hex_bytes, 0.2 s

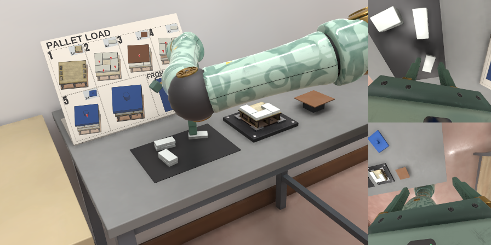R 506 193 1121, 0 100 0, 88 0 47, 110. L -24 501 893, 0 100 0, -5 0 100, 44. Camera 539, -4 48 88, 100 9 0

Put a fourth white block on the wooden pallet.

8008008008008008000008038058C18027FD85799E
